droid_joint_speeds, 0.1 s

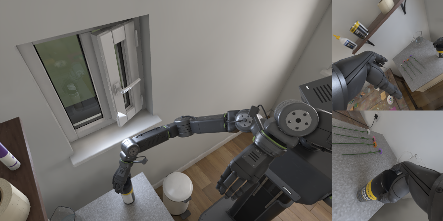R joints 40 48 -25 68 73 -65 -34, 598 -400 174, 0 0 -100, 87 50 0, 59, tips 12 5 104, 18 76 105, 3 76 105, -11 69 102, -23 71 92. L joints 164 7 -115 85 -51 77 -115, 409 -44 644, 0 0 -100, -100 0 0, 81, tips 13 10 103, 18 -89 104, 3 -90 105, -11 -90 102, -24 -88 86. Torso joints 893. Camera 689 47 1120, -40 -57 -72, -82 57 2

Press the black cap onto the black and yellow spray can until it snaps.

[0.01, -0.01, -0.01, -0.02, -0.01, 0.00, -0.01, 0.03, -0.022, -0.124, -0.010, 0.005, 0.050, -0.015, 0.000, 0.035, -0.005, 0.000, 0.031, -0.005, -0.009, 0.051, -0.015, -0.01, 0.00, 0.00, -0.01, 0.00, 0.00, 0.00, 0.00, 0.000, 0.000, 0.000, 0.000, 0.000, 0.000, 0.000, 0.000, 0.000, 0.000, 0.000, 0.000, 0.000, 0.000, 0.000, 0.000]
